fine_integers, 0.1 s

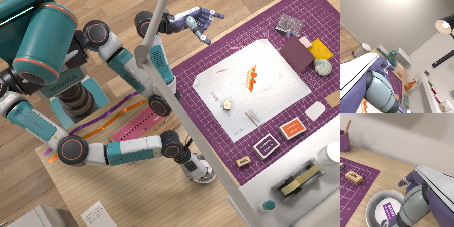R 663 272 95, 2 39 -92, 100 -8 -1, 51, tips 15 0 122, 16 95 121, 6 36 86, -8 31 78, -18 32 70. L 358 501 448, 89 44 -12, 45 -89 11, 65, tips 15 10 122, 15 -103 119, 6 -37 88, -9 -33 83, -20 -34 75. Camera 782 30 1372, -27 19 -94, 57 82 0
66262,27151,9532,-20850,-19138,-4102,5080,1479,-23,12235,1557,9469,12114,577,3646,8623,-830,3149,7818,-1825,3240,7025,35830,50051,44823,-21017,-6074,-19174,6497,1507,990,12200,1527,-10324,11855,619,-3692,8819,-916,-3280,8258,-1964,-3373,7534

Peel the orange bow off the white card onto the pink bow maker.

66266,27147,9529,-20850,-19137,-4103,5071,1552,-47,12213,1550,9488,12094,574,3608,8610,-836,3112,7750,-1797,3255,7048,35827,50035,44833,-21013,-6075,-19178,6467,1496,972,12202,1512,-10339,11899,626,-3657,8752,-916,-3180,7958,-1864,-3274,7134
